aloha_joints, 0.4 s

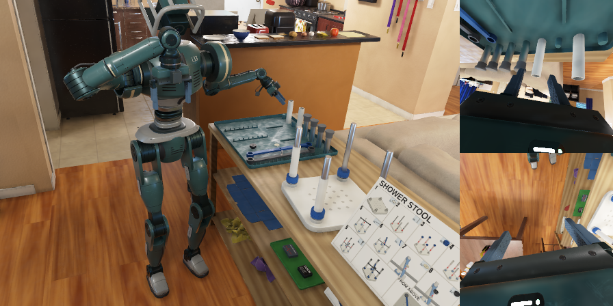R joints 104 44 -68 110 -69 115 -107, 377 -178 478, 0 0 -100, 0 100 0, 110. L joints -48 16 89 91 73 -62 -33, -10 732 188, 49 51 -71, -73 69 -1, 49. Torso joints 495. Base. Camera 1397 -696 909, -70 53 -48, 58 81 4
[-0.838, 0.281, 1.550, 1.588, 1.276, -1.082, -0.583, 0.44, 1.807, 0.760, -1.192, 1.912, -1.198, 2.007, -1.872, 1.00, 0.495, 0.000, 0.000, 0.000]

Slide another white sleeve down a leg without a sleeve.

[-0.838, 0.404, 1.612, 1.239, 1.250, -0.984, -0.624, 0.44, 1.807, 0.759, -1.192, 1.912, -1.198, 2.008, -1.872, 1.00, 0.495, 0.000, 0.000, 0.000]
